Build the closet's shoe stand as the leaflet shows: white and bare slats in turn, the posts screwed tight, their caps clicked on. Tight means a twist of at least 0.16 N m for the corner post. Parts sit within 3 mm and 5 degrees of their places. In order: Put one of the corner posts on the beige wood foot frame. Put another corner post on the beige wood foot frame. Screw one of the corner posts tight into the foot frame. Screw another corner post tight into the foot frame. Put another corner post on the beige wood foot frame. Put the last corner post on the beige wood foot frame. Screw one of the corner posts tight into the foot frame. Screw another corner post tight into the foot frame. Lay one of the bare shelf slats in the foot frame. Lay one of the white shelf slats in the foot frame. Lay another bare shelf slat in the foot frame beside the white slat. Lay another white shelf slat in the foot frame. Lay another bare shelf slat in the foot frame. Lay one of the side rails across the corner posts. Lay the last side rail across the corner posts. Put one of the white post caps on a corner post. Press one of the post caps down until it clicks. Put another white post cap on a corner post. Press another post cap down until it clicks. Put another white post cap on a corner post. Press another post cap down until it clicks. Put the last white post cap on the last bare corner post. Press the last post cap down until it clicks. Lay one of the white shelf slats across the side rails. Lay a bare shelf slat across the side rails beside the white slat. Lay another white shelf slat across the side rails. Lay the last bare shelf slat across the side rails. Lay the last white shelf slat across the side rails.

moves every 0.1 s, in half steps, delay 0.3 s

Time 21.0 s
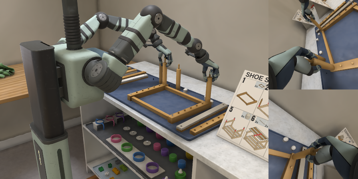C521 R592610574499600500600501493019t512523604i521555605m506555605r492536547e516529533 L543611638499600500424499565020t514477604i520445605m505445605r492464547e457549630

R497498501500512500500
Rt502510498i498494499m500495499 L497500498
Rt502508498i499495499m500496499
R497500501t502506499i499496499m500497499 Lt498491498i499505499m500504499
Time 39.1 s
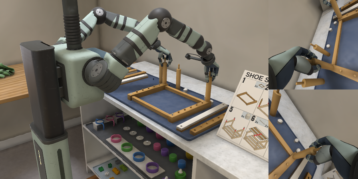C521 R592611575500600500589500546020t512525604i520557605m505557605r492534550e522528522 L543611640500600500403500523019t514475604i520444605m505443604r492466551e452540629

R497498501501584498500 L497500501500574500500
R496498500501556498500t501507498i499496499m500498499 L497500498500552500500t499494498i499504499m500503499
R497498498500526500500t501501500i500499500m500499500r500499501 Lt500499500i500501500m500501500r500500501
R497498498500504500500t500499500i500501500m500501500 Lt500501500i500499500m500499500
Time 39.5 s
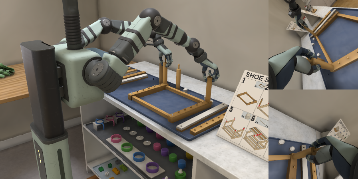C521 R592611575500600500598500482019t512524604i520557605m505557605r492534548e515533539 L543611640500600500431500573019t514475604i520444605m505442604r492466549e461556630

R497498498500496500500 L493498496500496500500
R497498498500484500500t501499500i500501500m500501500 L495500497500486500500t500501500i500499500m500499500
R499498497500464500500i500501500m500501500 L497500498500466500500t500501500i500499500m500499500
R499498497500440500500t500498500i500502500m500502500 L496498495500444500500i500498500m500498500
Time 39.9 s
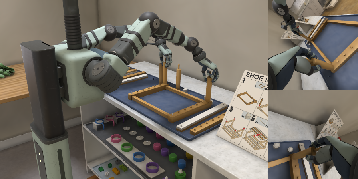C521 R592611575500600500596500472023t512523604i520559605m505558605r492534549e515535541 L543611640500600500439500579023t514477604i520442605m505441605r492466550e463560629

R499498495500414500500t500498500 L496496495500422500500t500501500e458432506
R499498495500394500500i500501500 L498496496500406500500
R499500497501386503500t500498500m500499500r500500503 L498496496500400500500t500502500r500500501
R501500498501382503500t500498500m500499500r500500504 L499498497500396500500m500501500
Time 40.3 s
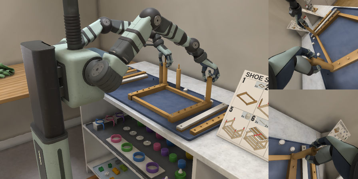C521 R592611575500600500599500516026t512521604i520560605m505560605r492533549e517529531 L543611640500600500412500548025t514477604i520441605m505439605r492466550e455547631

R501500498502382501500r500500504 L501500498500396500500
R498498499502384501500 L498500499502398501500i500501500
R497498498500386500500m500501500 L497498498502398501500e553502436
R495500497500390500500r500500501 L497496498501404498500
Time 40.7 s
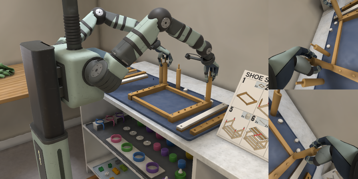C521 R592611575500600500552500586028t512520604i520561605m505560605r492533553e528532516 L543611640500600499404500473027t514479604i520440605m505438605r492466551e453536625

R495500497500412500500t501499500r500500501e556620502 L495498497501422498500
R497500494500438500500t501501500i500497500m500498500r500500502 L495500497500444500500t499500500i499501500m501501500r500500505
R494496494500470500500t500504500i500494500m500496500 L494498499500472500500t499497500m501504500
Rm500496500 L493498500500494500500m501500500
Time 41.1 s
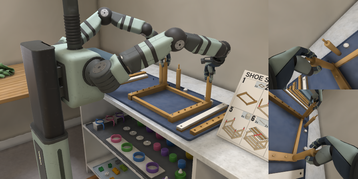C521 R592611575500600500476500597029t512519604i520561605m505560605r492533554e541553513 L543611639500600500443500418028t514479604i521439605m505439605r492466551e464538611

R491496499500504500500t500504500i500499500m500501500 L491498499500504500500t500497500i500501500m500499500
R494498499500512500500t500503501m500501500 L494500499500512500500t500499500m499500500
R496498500500532500500t501500500i499497500m500498500 L497500498500528500500t500498499i500504499m499503499r500500499
R495500501500554500500t501504499i499494499m500495499r500501499 L497500501500548500500t500494499i499507499m500506499r500500498
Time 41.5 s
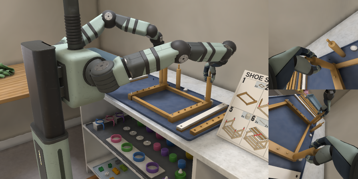C521 R592611575500600500466500594023t512523604i520557606m505559605r492533556e543558514 L542611639500600500452500412026t513476604i520438606m506438605r492466556e466539608

R494498503500582500500t501507497i499493498m500494498r500500497 L496498502500574500500t501490497i499508498m500507498r500500497
R497498501500604500500t501508497 L496498502500592500500
R499496497499612497500t501510498i499495499m500495499r500500498 L497498501500602500500t500491498i499507499m500506499r500500498
R501496498499614497500t501510498r500500498 L499498502500606500500t500492498r500500498
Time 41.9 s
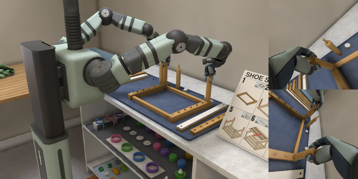C521 R592611575499600500515500599020t513523604i520554605m506557605r492534554e536542513 L543611640500600500419500441020t513473603i520440605m505441605r492466553e459536617

R501498498499616497500r500500498 L499498502498606499500r500500498
R498498499499616497500t501511497r500500498 L497500501498604499500m500505498r500500498
R498498499498616499500i499495498m499494498r500500498 L497500501500604500500r500500498
R498498499500610500500t502513496i499494498r500500498 L496500500500600500500
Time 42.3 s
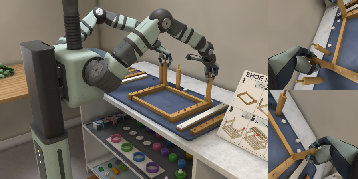C521 R592611575499600500578500562019t513523604i520554606m506557605r492534552e522528521 L543611640500600500400500505020t514473604i520440606m505442605r492466551e452539629

R497498498501592498500r500501498 L497500498500582500500r500499498
R497496498501570498500t501510497i499495499m500495498 L495500497500560500500t499493498i500506499m500504499
R495496497500538500500t500503499i500498499m500498499r500500501 L493498496500532500500t500497500i500502500m500501500r500500501
Rt500499500i500500499m501500500 Lt500501500i500499500m500499500
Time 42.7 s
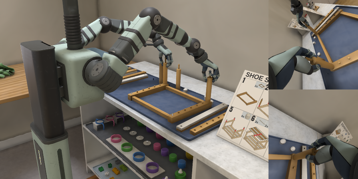C521 R592612575500600500599500487019t512524604i520554605m505557605r492534549e515532538 L543611640500600500429500570020t514473604i520440606m505442605r492466549e460554630

R495498497498498499500t500499500i500501500m500501500 L493500496500496500500
R497498498498490499500t500499500 L493500496500490500500t500501500i500499500m500499500
R497498498500472500500t500499500i500501500 L494498499500476500500t500501500
R499498497500450500500t500497500i500502500m500502500 L497498498500456500500t500502500i500498500m500499500
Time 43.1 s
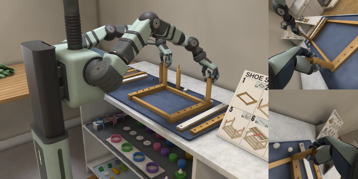C521 R592611575500600500596500473022t512523604i521556605m505559606r492534550e514535542 L543611640500600500438500578023t513475604i520439606m504440605r492466550e463560629

R499498497500424500500t500496500i500503500m500503500 L498496496500430500500
R500498496502402501500t500497500 L497496498500410500500e458434501
R500498496501388503500i500503500m500500499r500500503 L498496496500402500500i499500500
R499500497502384501500m500499500r500500504 L500498496501398498500i500501500
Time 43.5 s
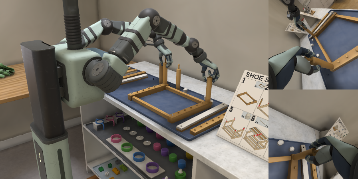C521 R592611575500600499598500518027t512520604i520558605m505562606r492534550e516529534 L543611640500600500412500547026t513476604i520437606m504439605r492466550e456548631

R501500498502382501500r500500504 L501498498501396498500i500501500
R501498498502382501500m500499500 L499498497500396500500t500501500
R498498499502384501500 L499498497500396500500t500503500i500501500m500501500r500500502
R494500499500384500500 L498498496503398499500i500502500r500500503
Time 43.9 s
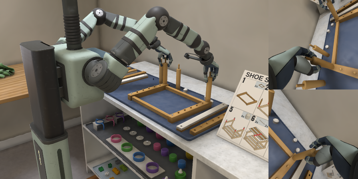C521 R592611575500600500559501580029t512519604i520560605m505561606r492534554e526530517 L542611640500600500402500481026t513477604i520438606m504439605r492466550e452537626

R496500495500402500500t500501500e560618493 L499498495501414498500t500503500m501501500r500500504
R499498495500426500500 L498498496500434500500t500503500r500500503
R496496495500456500500 L496498500500460500500
R492498498500484500500 Lr500500501
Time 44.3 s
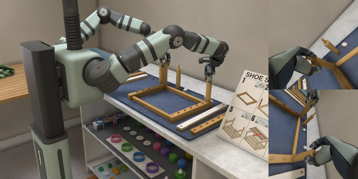C521 R592611575500600500482500598031t513517604i520561605m505560605r492534555e540550513 L543611639500600500439500421028t513480604i520439606m505440605r492466553e462537612

R491496499500496500500 L494498499500498500500
Rr500500501 Lr500500501
R494500499 L498500499
Li500501499
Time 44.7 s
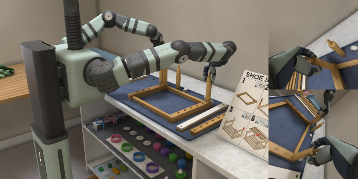C521 R592610575500600500463500593030t513518604i520561605m505560605r492534555e543559514 L542611639500600500455500411030t513482604i520439606m505440605r492466555e466539607

hold
hold
hold
R491498499 L496498500
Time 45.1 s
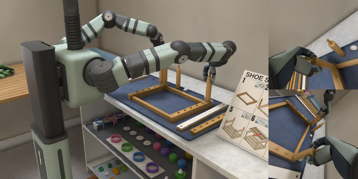C521 R592611575500600500463500593029t513518604i520561605m505560605r492534556e543559514 L543611639500600500454500411030t513482604i520440605m505440605r492466555e467540607

hold
hold
R497498498500502500500i499499500 L500500500
R499500497t500503500i499495500m500496500 L502500501500502500500t500497500i500503500m500504500
R498500496500504500500t500504500m500495500 L500500500500504500500i500504500m500505500
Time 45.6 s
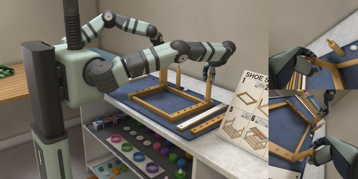C521 R591611575500600500463500593030t513518604i520561605m505560605r492534556e543559514 L543611639500600500454500411030t513482604i520439605m505440605r492466555e467540607

R497500498500510500500t500504500i500495500m500495500 L499498502500510500500t500497500i500504500m500505500
R495498501500530500500t500504500i500496500m500495500 L497498501500526500500t499497500i500504500m499500500
R493498500500552500500t500501500i500498500m500499500 L496498500500546500500t499497500i500504500m500499500
R493496500501576498500t501506499i500497499m500498499r500500499 L495498501498570499500t500499500i499500500m500502499e454486564
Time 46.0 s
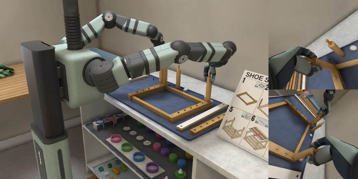C521 R592611574500600500465500594023t513521604i520556606m505557605r492534556e542558513 L543611639500600500452500412024t513479604i520442605m505443605r492466555e466540608

R496496500499598497500t502512497i499495498m500496498r500500497 L495498504498588499500t501495499i499503499m500505499r500500498
R497496501498610499500t502513496m500494497 L495498504500598500500t501490498i499505499m500507498
R497496501498616499500t502513496i499494498m500492497 L496498502500602500500t501489497i499506498r500500497
R498498499499618497500t502512497r500500498 L497500501498604499500t500488497i499508498m500506498
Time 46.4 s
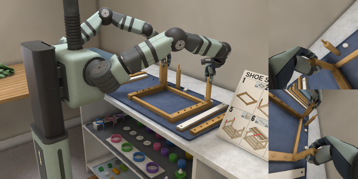C521 R592611575499600500511500599021t512522604i520554605m505556606r492534555e533538513 L543611639499600500421499439022t513478604i520443605m505443605r492466555e457536619

R498498499499618497500r500500498 L497500501498606499500r500500498
R496496502501614498500r500500498 L496500502500604500500r500500498
R496496502501610498500 L495500501500600500500t499489497r500500498
R495498501500594500500r500500498 L495500501500586500500
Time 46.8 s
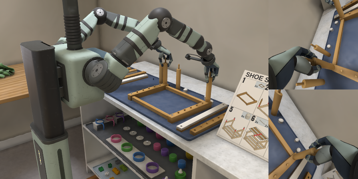C521 R592611574500600500583501556019t513523604i520554605m506555605r492534552e520527523 L543611639500600500401500511020t514476604i520444605m505445605r492466552e453542629

R495498501500574500500i499494499m499493498 L495500501500568500500t499490497r500500498
R496498500500546500500t501506499i500497500m500497499r500500499 L494498499500540500500t500495499i500504499m500503499r500500499
Rt500499500i500500499m501500500r500500501 Lt500501500i499500500m500499500r500500501
R497498498498500499500i500501500m501500500 Li500499500
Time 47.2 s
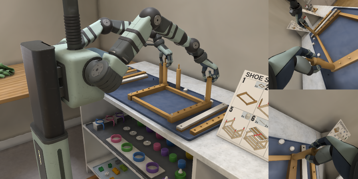C521 R592611575500600500599500484019t513523604i520554605m506555605r492534550e515533539 L544611640500600500431500572020t514476604i520444605m505445605r492466550e462558629

R495498497498494499500m500501500 L493500496500494500500m500499500
R497498498500480500500t500499500i500501500 L495500497500480500500t500501500i500499500
R498498499500458500500t500498500i500501500m499501500 L495498497500462500500t500502500i500498500m500499500
R498498496500432500500t500497500i499503499m500503499 L496496495500440500500t500503500i500497500m500497500
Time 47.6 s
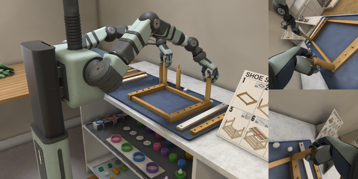C521 R591611575500600500596500472023t513521604i521556605m506557606r492534550e515534541 L543611640500600500439500579023t514478604i520442606m505444605r492466551e464561629

R499498495502410501500 L498496496500420500500t500502500e455434506
R500498496502396501500i500502500r500500501 L498498496500406500500i500499500m500497500r500500501
R501500498502388501500i500502500m500501500r500500503 L498498496500400500500t499501500i500501500m500499500r500500503
R501500498502384501500r500500504 L501498498500398500500i500501500r500500503
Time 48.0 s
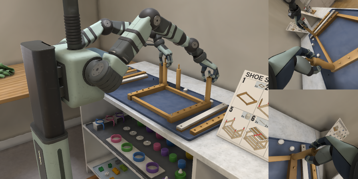C521 R591611575500600500598500520027t513519604i520558605m506560605r492534550e517528530 L543611640500600500411500546028t514480604i520439606m505441605r492466551e455547631

R501500498502382501500i500501500 L501500498500396500500r500500503
R499500497500382500500r500500502 L499500497502396501500r500500502
R498500499500386500500 L500498496503398499500
R497500498500394500500r500500501 L500498496501406498500r500500501
